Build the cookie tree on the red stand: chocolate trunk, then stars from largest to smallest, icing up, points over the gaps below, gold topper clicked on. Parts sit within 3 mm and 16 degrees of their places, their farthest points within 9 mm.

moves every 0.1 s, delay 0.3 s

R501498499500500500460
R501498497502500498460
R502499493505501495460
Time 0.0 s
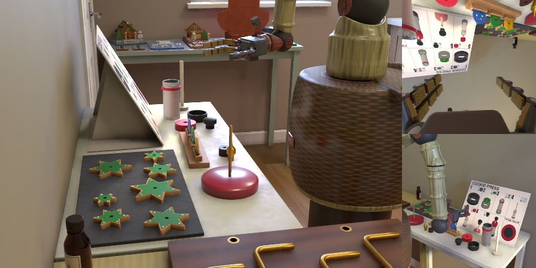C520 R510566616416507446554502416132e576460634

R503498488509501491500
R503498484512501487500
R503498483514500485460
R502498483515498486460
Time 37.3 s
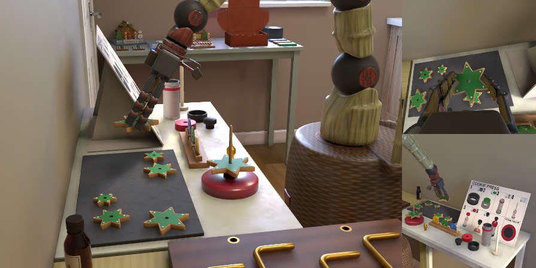C520 R464587523451586488491508599074e580462555

R558492487
R558495487
R558497487500500499500
R554500488
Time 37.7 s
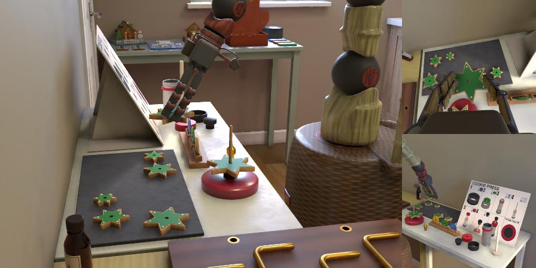C520 R487582517451586488492509599074e600459560

R547501489
R534502492499501498500
R522503495
R510502498
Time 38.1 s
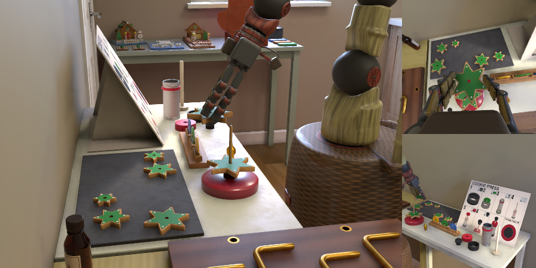C520 R509581512450586489492508599074e614460569

hold
hold
hold
R502498501
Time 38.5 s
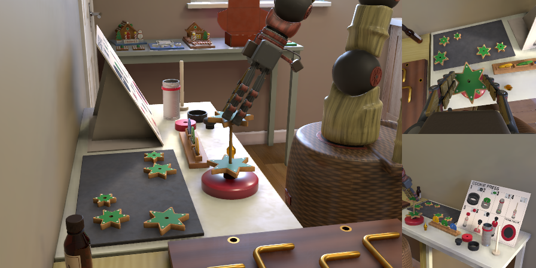C520 R516582510451587489493509599074e615460571

hold
R502498500
R502498500
hold
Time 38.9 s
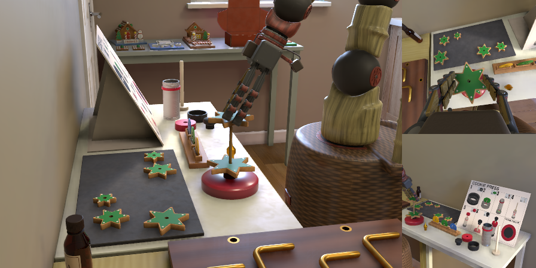C520 R517582510452587489493509599074e615460571

hold
R501502502
R501505502
R501506501
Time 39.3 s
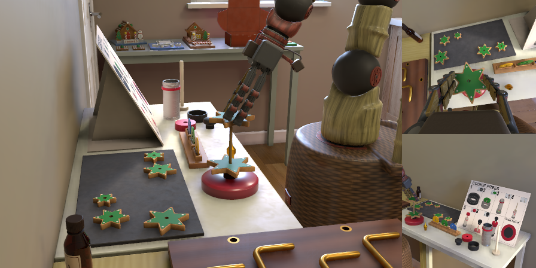C520 R517582510452587489493509599074e615460571

R501507501
R501510501
R501515501
R501521501
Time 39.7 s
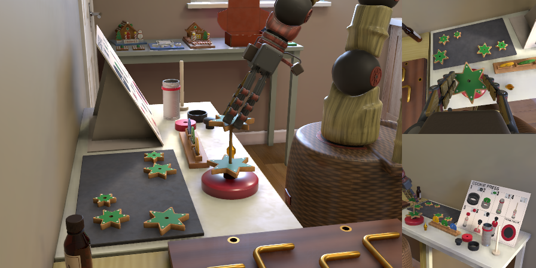C520 R517585510452587489493509599074e614460569

R501526501
R501529502
R502530502
R502527502
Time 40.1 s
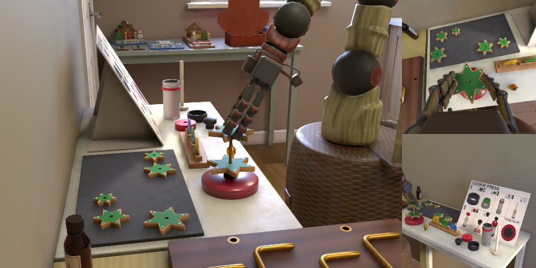C520 R517594510452587489493509599074e608462565

R502522501
R502516501
R501510501
hold
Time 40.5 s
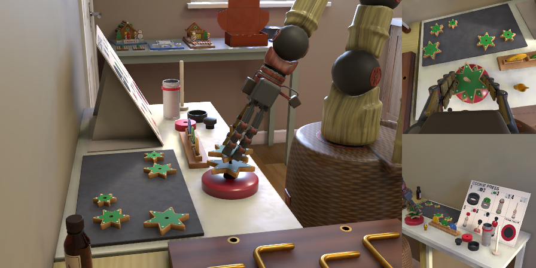C520 R517606510452587489493509599074e603467560

R501500501
hold
hold
hold
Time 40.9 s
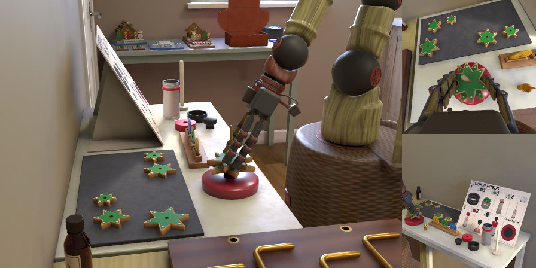C520 R517609510452587489493509599074e602469560

hold
R500498502
hold
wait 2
R501498501500500500511
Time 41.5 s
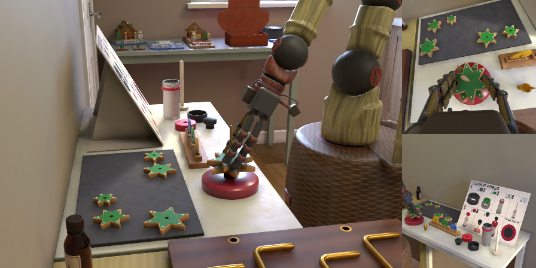C520 R516609510452587489493509599074e602469560

hold
R501499501
hold
hold
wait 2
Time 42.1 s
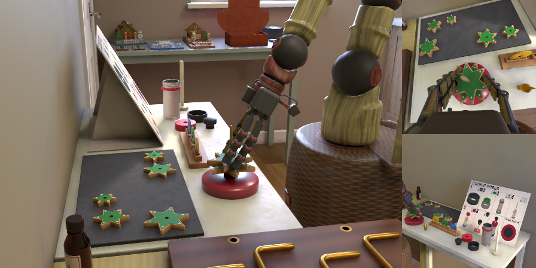C520 R516609510452587489493509599083e601469559

hold
R501488501e507499506
R498478499
R484475490500498501500
R469481479500496500500
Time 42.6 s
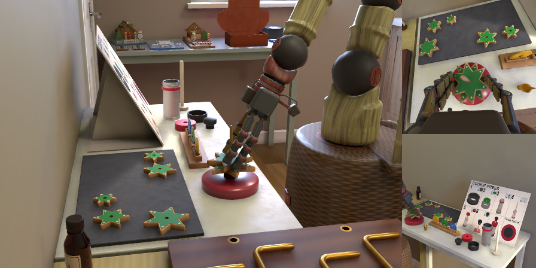C520 R516608510452587489493509599085e603468560

R459489469500495500500
R458495464500495500500
R462499463500495501500
R466501461499495501500
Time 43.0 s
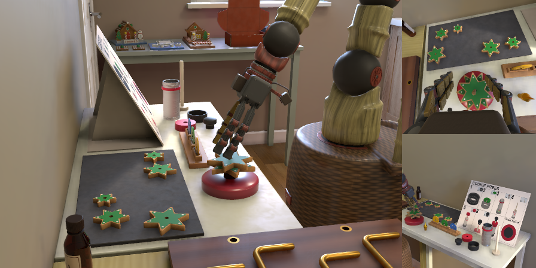C520 R506600502452587487489509599085e596465555

R471504458499495501500
R473507455499495501500
R477512453500495501500
R481516454499496501500
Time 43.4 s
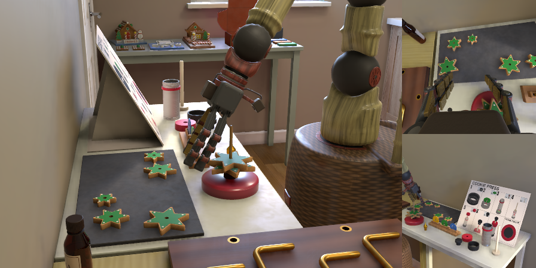C520 R490602485453587484482509598085e580468543

R487521462499496501500
R493524472499497501500
R498522485
R501516495
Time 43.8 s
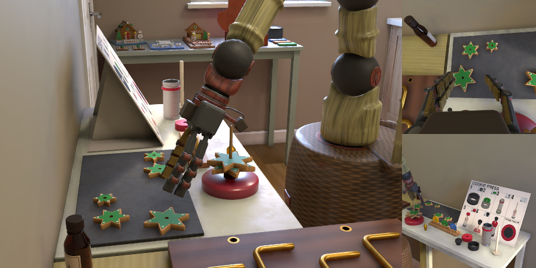C520 R481609467454587482476508597085e569475529

R502508502
hold
hold
hold
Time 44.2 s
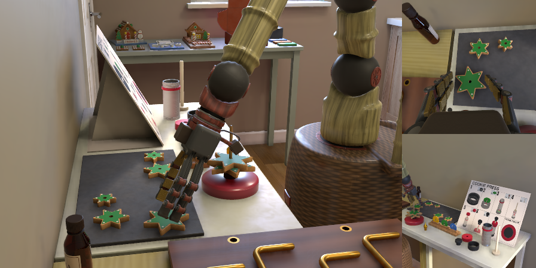C520 R480617463454587481475508596085e565481525

R500507500
R500514500
R501514501
R501507501
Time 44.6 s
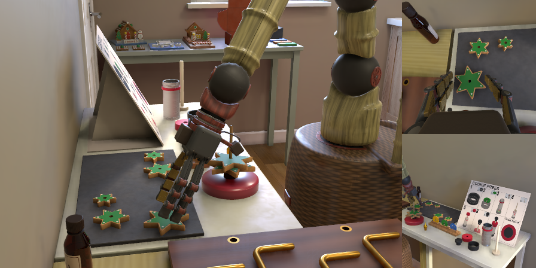C520 R480618462454587480475509596085e565481525

hold
hold
hold
hold
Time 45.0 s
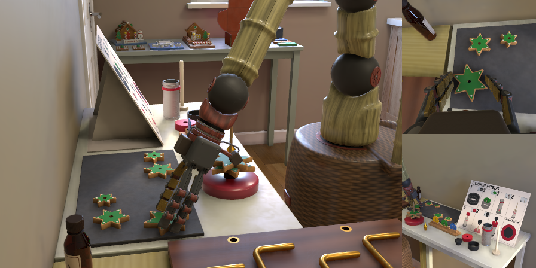C520 R480622462454587480475509596085e563484524

R501499501500500500480
R501499502
R501499502
hold
hold
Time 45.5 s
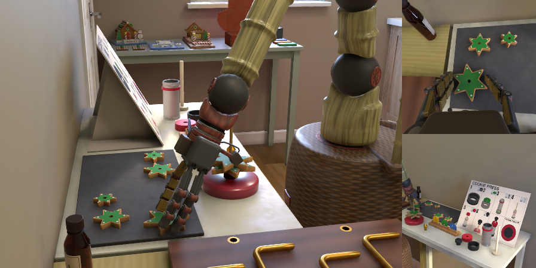C520 R480622462454587480475509596085e563484524

hold
hold
hold
R501499501499500500495
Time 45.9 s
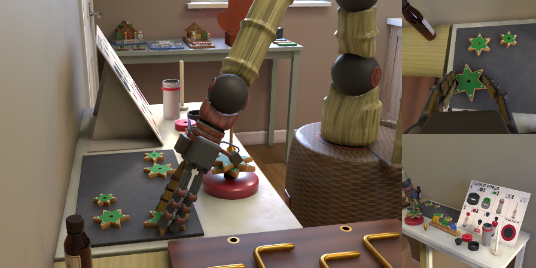C520 R480622463454587480475509596069e563484524

hold
hold
hold
hold
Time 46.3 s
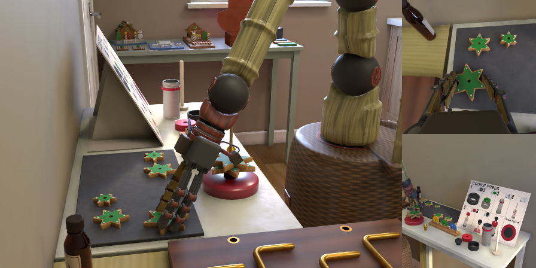C520 R480622463454586480475509596068e564484524

R501488501
R501475501
R501458501500499500500
R503449504
R508446511500498500500
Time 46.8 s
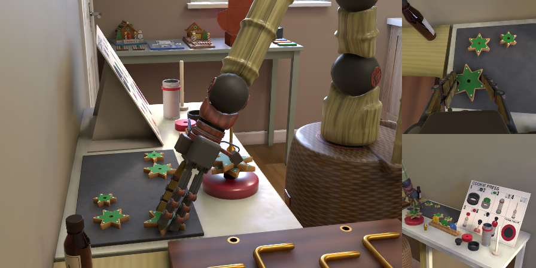C520 R480620463454586480475509596067e565481525

R515449520500497500500
R521456528500495500500
R525462534501493500500
R528470539501492499500
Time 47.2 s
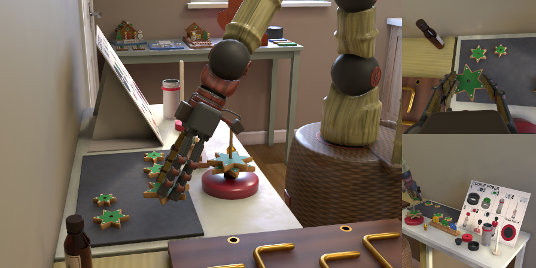C520 R482600465454586479473509596067e574470535

R530475541500492499500
R531481543500492500500
R532485544501492500500
R534490545501492500500
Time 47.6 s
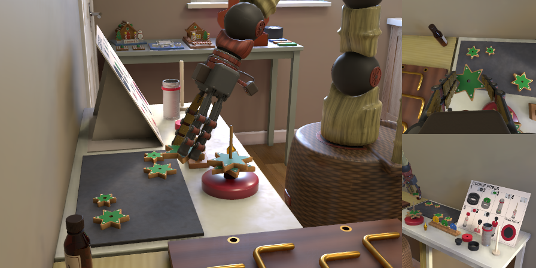C520 R493586479457586474463509593067e590462551

R533493545501492499500
R530497542501492499500
R526500536501493499500
R518502525501495500500
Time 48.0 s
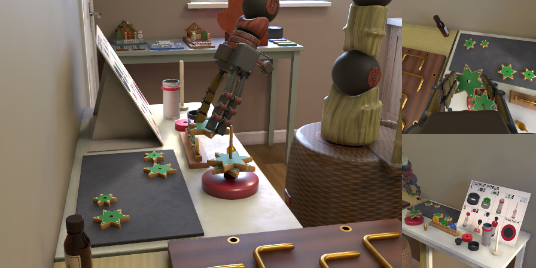C520 R506581497459586469453509588067e608460564

R511502516
R505501508
R502500504500499500500
hold
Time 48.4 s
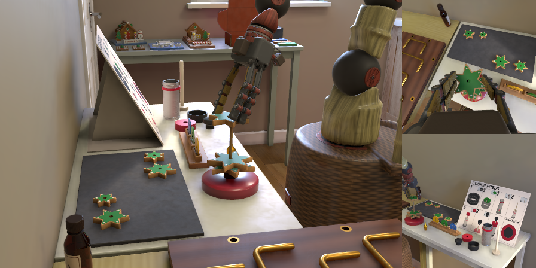C520 R515581509462586466445509583067e618461569

hold
R502501501
R502505501
R502507501
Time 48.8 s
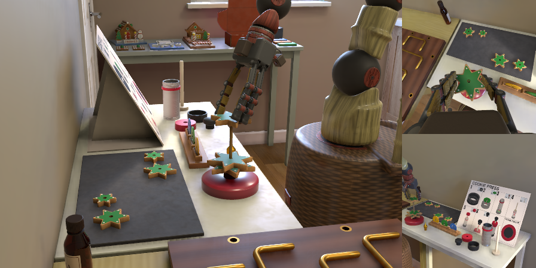C520 R516582510463586466444509583067e619461569

R501507501
R501509501
R501512501
R501518501
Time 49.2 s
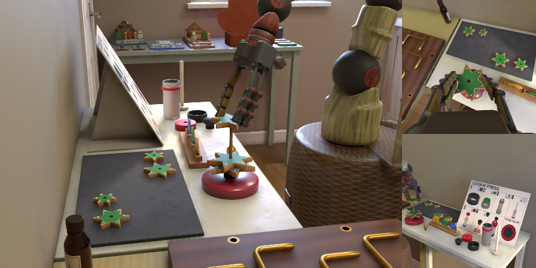C520 R516585510463586466444509583067e617461568

R502523501
R502526502
R502525502
R501522502
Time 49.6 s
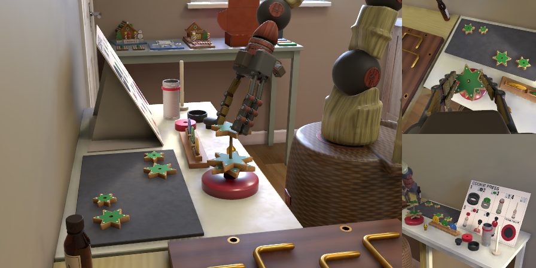C520 R516592510463586466444509583067e611462565

R501519501
R501514501
R502508501
R501503502
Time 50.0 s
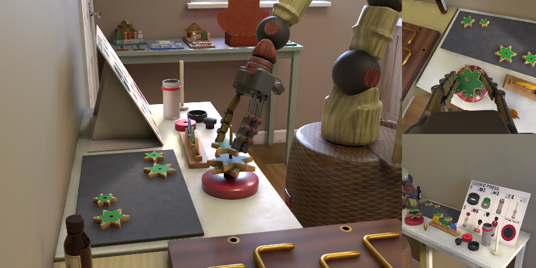C520 R516602510463586466444509583067e606467563

hold
R501499501
hold
R501499501500500500511
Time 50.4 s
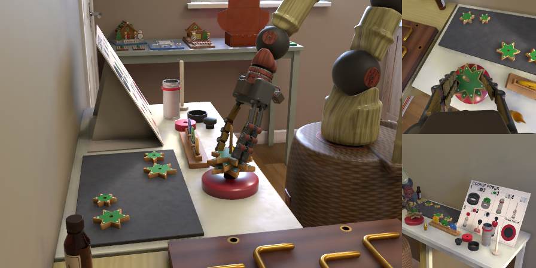C520 R516606510463586466444509583067e606469563

hold
hold
hold
hold
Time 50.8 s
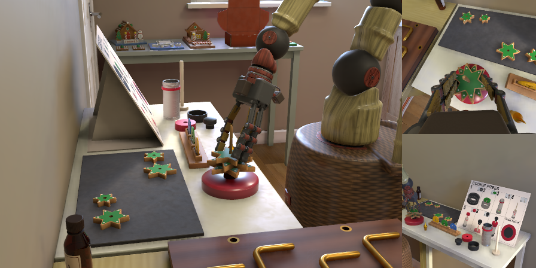C520 R516606510463586466444509583067e606469563

hold
hold
hold
R499490500
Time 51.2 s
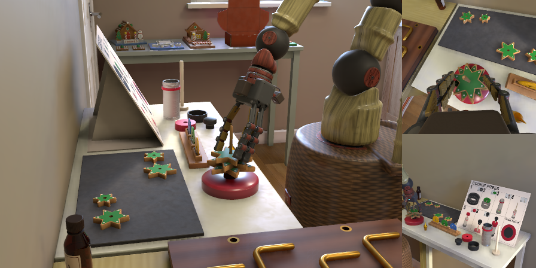C520 R516606510463586466444509583079e606469563

R495482498
R480479492500498500500
R465483487500496499500
R453488488500494499500
R450492494500494500500
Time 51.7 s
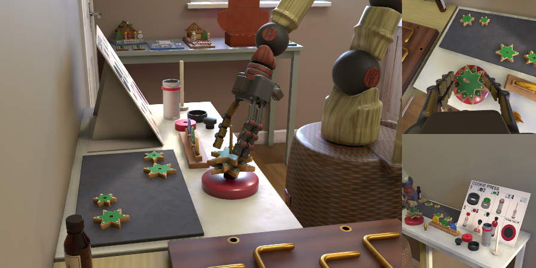C520 R515602509463586466444509582079e604466562

R451496504500494501500
R454500513499494501500
R458506523499494500500
R462511531500494500500
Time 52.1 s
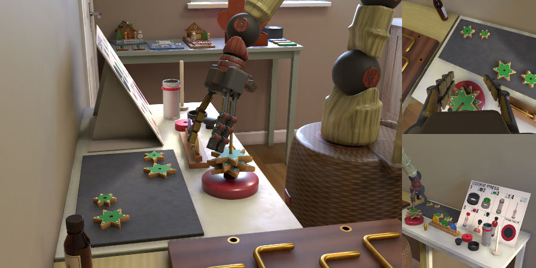C520 R495598505467587463438509578079e588467557

R468518535500494501500
R475523536500495501500
R484528529
R491529519500499501500
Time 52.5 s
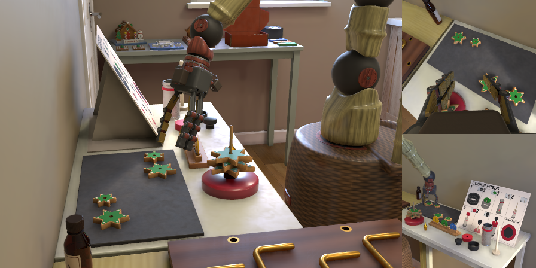C520 R478601515471587460431510571079e572473557

R498525509
R501516503
R502508501
hold
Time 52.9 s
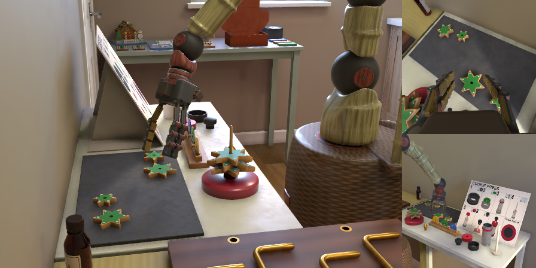C520 R471613525473587458427510568079e562479560

hold
hold
R502506501
R502514501
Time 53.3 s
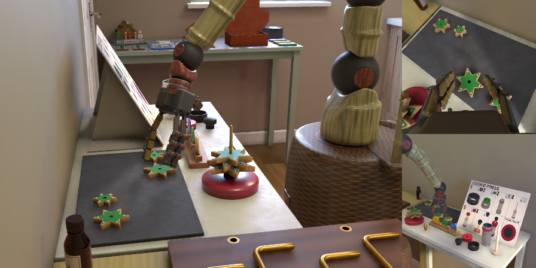C520 R471617525472587459428509568079e561481559

R502514500
R501507501
R502502501
hold
R501498501
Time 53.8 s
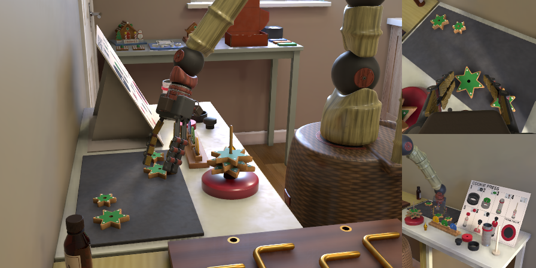C520 R471622525472587459428510568079e559483559

hold
R500499501500500500480
hold
hold
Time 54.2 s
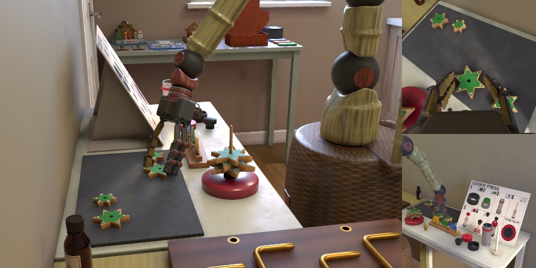C520 R471622525472587459428509568079e559483559

hold
hold
hold
hold
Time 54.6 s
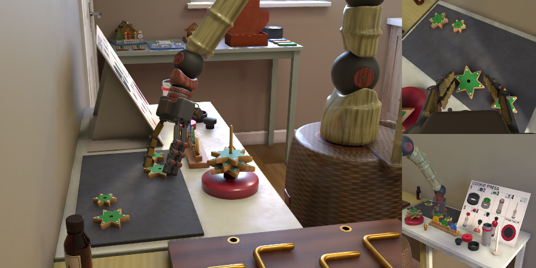C520 R471622525472587459428509568075e559483559

hold
hold
R501499501500500500496
hold
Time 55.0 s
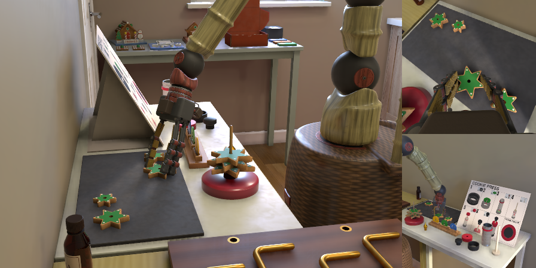C520 R471622525472587459428509568061e559483559

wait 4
R501488501
R501475501
R501457500
R504449500500499500500
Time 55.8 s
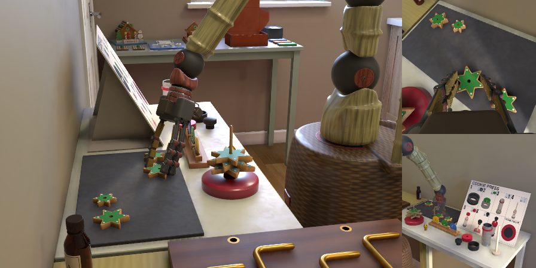C520 R471622525472587459428509568061e559483559

R511445498500498500500
R520448495500496499500
R530454491500494499500
R537460488500492500500
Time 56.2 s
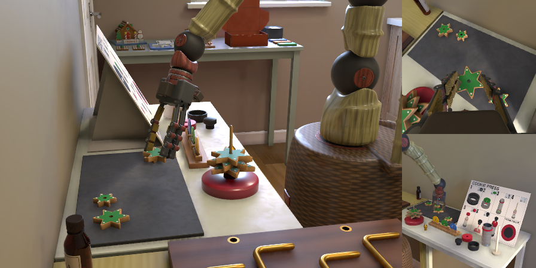C520 R472605525472587459427509568061e571474560

R543467486499491500500
R548473485499491499500
R551481485500490499500
R551487485500490499500
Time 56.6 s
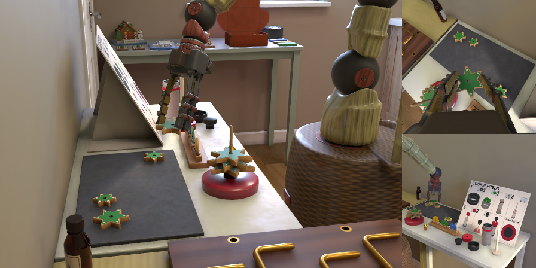C520 R485588521475587457422508562061e589467561

R548494486500490499500
R542498487499491499500
R530501491499494499500
R518501495499496499500
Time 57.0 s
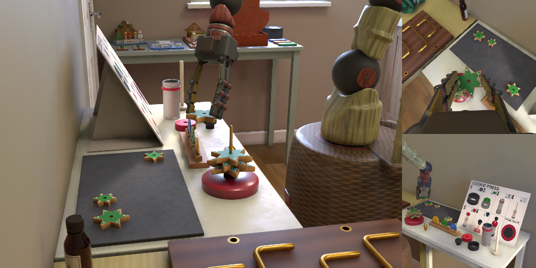C520 R505581514481587454414508551061e606466563

R508501499
R503499500500499500500
hold
hold
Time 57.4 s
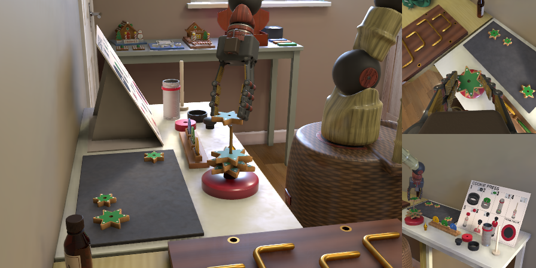C520 R516582510485587452411509544061e611466564

hold
hold
R502502501
R502505500
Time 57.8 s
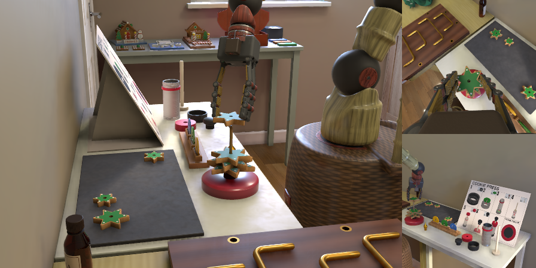C520 R516582510486587452411509544061e611466564

R502506500
R501506501
R501508502
R501511502
